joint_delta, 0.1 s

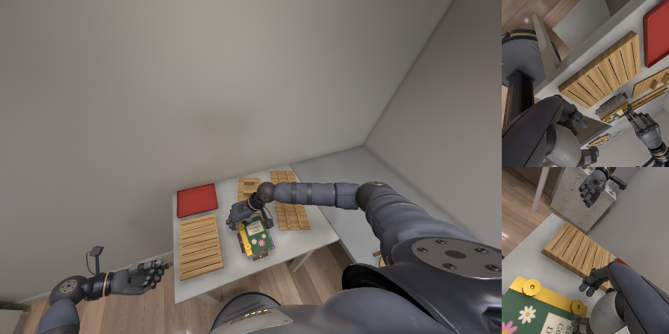R joints 44 41 -79 99 73 -43 -34, 418 -77 89, 0 -1 -100, 13 99 -1, 37, tips 15 21 124, 24 72 125, 6 72 125, -10 40 66, -21 39 59. L joints -13 26 8 94 90 -92 83, 344 201 152, 0 -99 17, 0 17 99, 19, tips 15 -23 124, 15 -71 125, 7 -43 74, -10 -40 66, -21 -39 59. Torso joints 910. Base. Camera 125 -25 770, 64 -21 -74, -31 -95 0

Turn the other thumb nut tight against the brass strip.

R535471490440642426271501t500499500i500500500m500500500r500500499l501500500 L500500500500500500500499t500500500i500500500m500500500r500500500l500500500 B500500500
